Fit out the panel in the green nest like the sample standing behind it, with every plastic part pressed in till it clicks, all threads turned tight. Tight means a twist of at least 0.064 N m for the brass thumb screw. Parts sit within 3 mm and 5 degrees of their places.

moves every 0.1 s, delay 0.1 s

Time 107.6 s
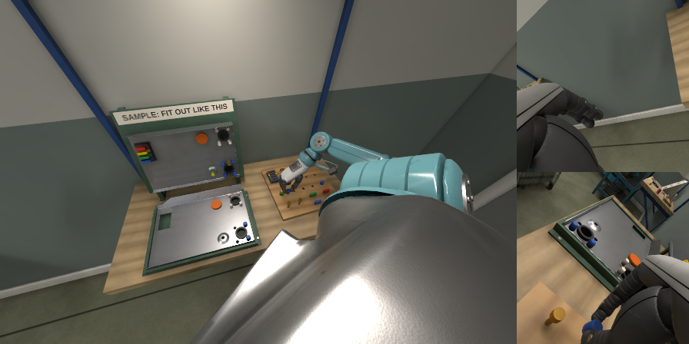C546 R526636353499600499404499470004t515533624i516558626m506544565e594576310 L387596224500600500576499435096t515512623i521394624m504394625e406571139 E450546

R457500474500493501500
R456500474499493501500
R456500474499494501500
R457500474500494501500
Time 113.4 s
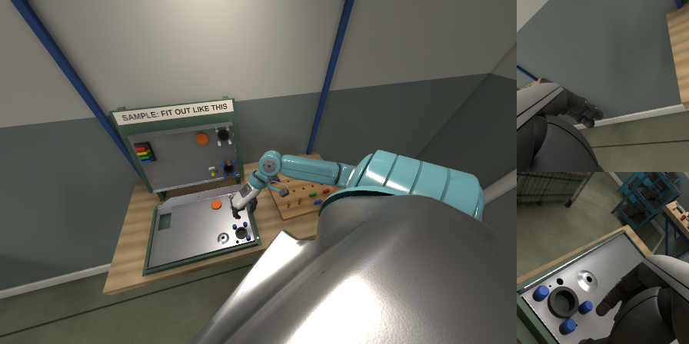C546 R489639330500600500410500456019t515523625i515570626m507543574e574586322 L387595224500600500576500435096t515512623i521394624m504394625e406571139 E450546

R545501526500508500500
R544501527500508499500
R544501527500507499500
R545500526500507499500
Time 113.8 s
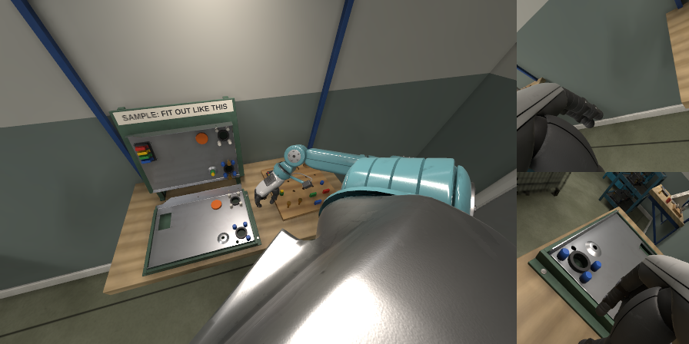C546 R508639342500600500406500467019t515523625i515570626m507543574e588576318 L387596224500600500576500435096t515512623i521394624m504394625e406571139 E450546

R545500526500508499500
R545501526500508499500
R545501526500508500500
R544500527500508500500
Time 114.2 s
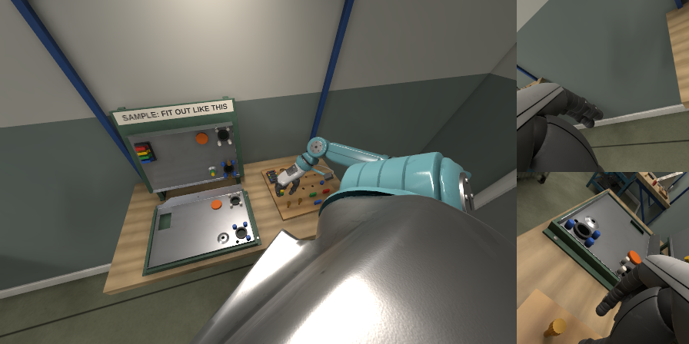C546 R530639355499600500402499480019t515523625i515570626m507543574e595574309 L387596224500600500576499435096t515512623i521394624m504394625e406571139 E450546

R544500527500508499500
R544501526500508499500
R544501526501508499500
R544500526501507499500
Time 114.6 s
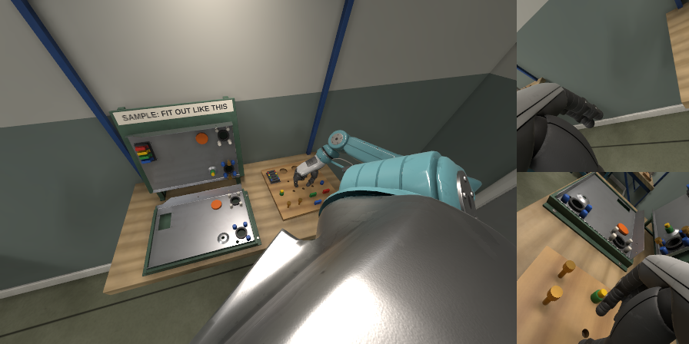C546 R549639366499600500400499492019t515523625i515570626m507543574e596574307 L387596224500600500576500435096t515512623i521394624m504394625e406571139 E450546

R544500526500507499500
R544501527500508499500
R542502525500507499500e493493517
R530509518500505499500
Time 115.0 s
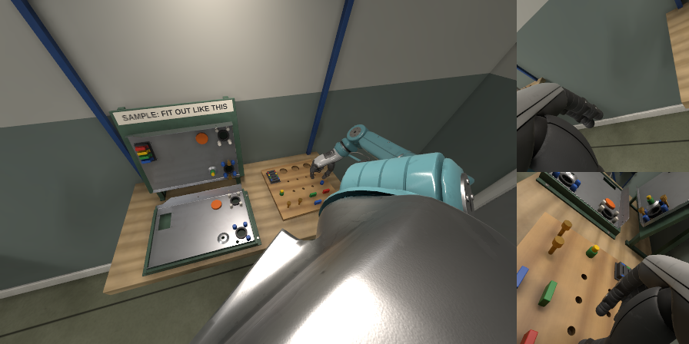C546 R566639376499600500400499501019t515523625i515570626m507543574e595573311 L387596224500600500576500435096t515512623i521394624m504394625e406571139 E450546

R516515511500503499500
R506512504
hold
R500501500
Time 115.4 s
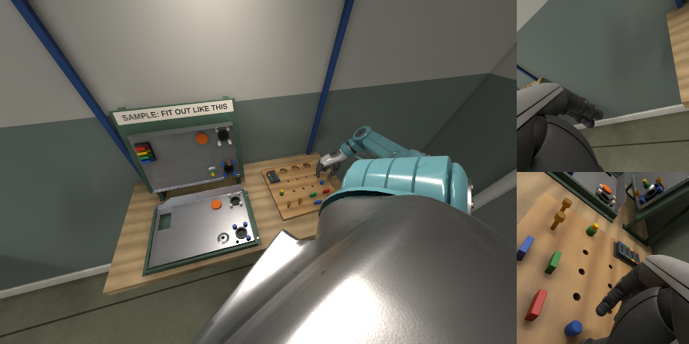C546 R573643380500600499400500505019t515523625i515570626m507543574e591573316 L387596224500600500576499435096t515512623i521394624m504394625e406571139 E450546

hold
hold
R500510496t500504500i500496500
R500518491t500506500i500494500
R500517493t500506500i500493500
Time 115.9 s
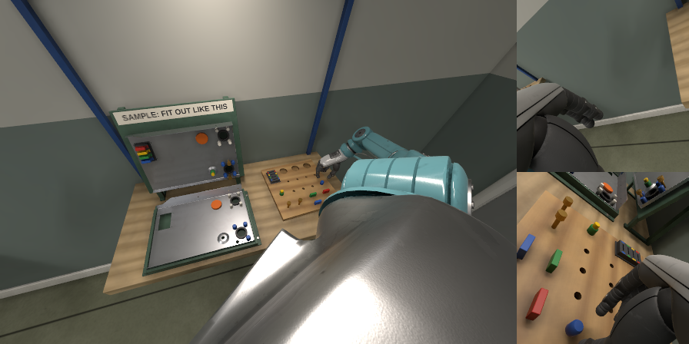C546 R573645379500600500400500505018t515524625i515569626m507543574e591574316 L387596224500600500576499435096t515512623i521394624m504394625e406571139 E450546

R500511498t500506500i501493500
Rt500505500i501493500
Rt500505500i501493500
Rt500505500i500498500
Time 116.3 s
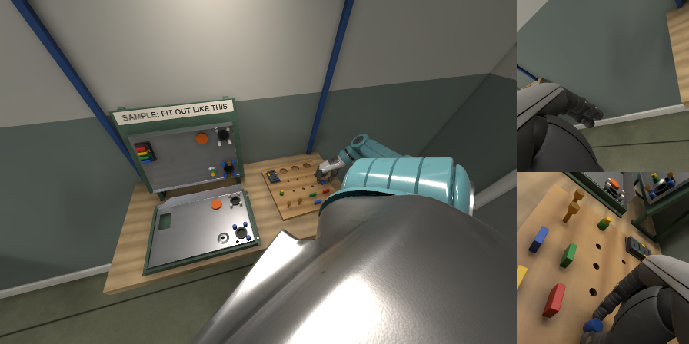C546 R573650378500600500400500505006t515531625i516561626m507543574e589577315 L387596224500600500576499435096t515512623i521394624m504394625e406571139 E450546

R500499500t500503499i501494498
R500492500t501508497i502489496m500500498
R499483500t501513495i502484494m500500497
R496472497t501516495i502485495m500500497
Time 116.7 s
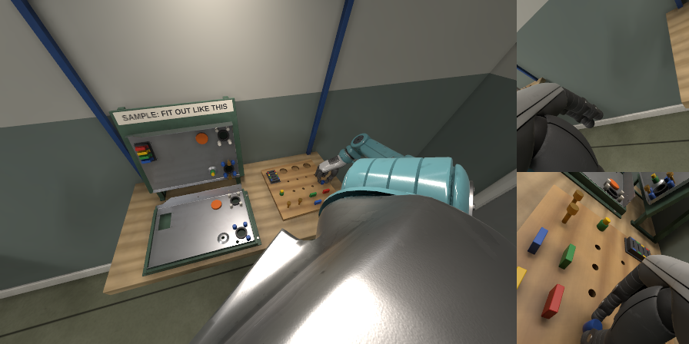C546 R572649378500600500400500505004t515532625i516559626m507543574e590576315 L387596224500600500576499435096t515512623i521394624m504394625e406571139 E450546

R490466492m500500497
R477476482500500501500m500500497e518491478
R465490473i503484494m500500497
R459497470500499501500t502514495m500500497
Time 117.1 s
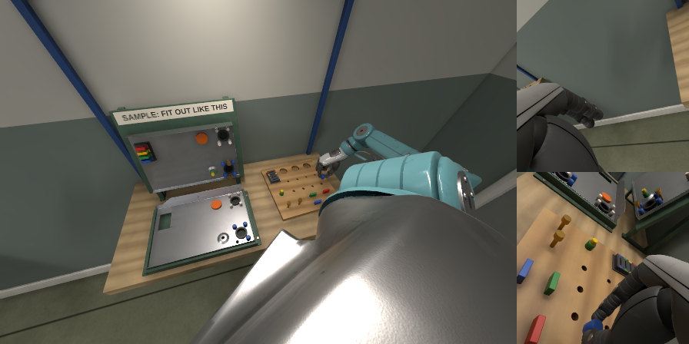C546 R567637374500600500400500505003t515533624i516559626m507544570e597572308 L387596224500600500576499435096t515512623i521394624m504394625e406571139 E450546

R457499469500498501500
R457500469i502485494m500500497
R457501469500499501500e504501488
R458501468500499502500m500500497e503500491
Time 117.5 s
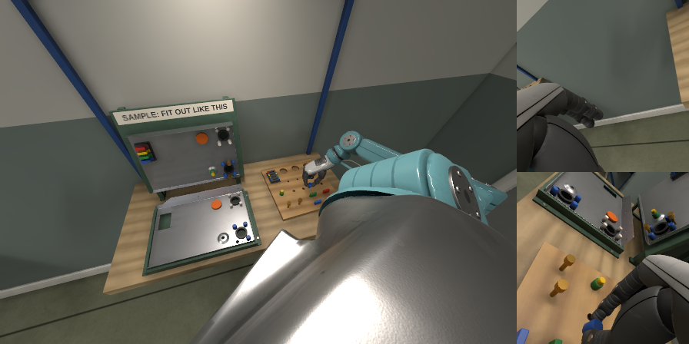C546 R549636361500600500400500503003t515533624i516558626m507544567e600573300 L387596224500600500576499435096t515512623i521394624m504394625e406571139 E450546

R458500468500498502500
R458500469
R458500469499499501500m500501498
R458500469499499501500
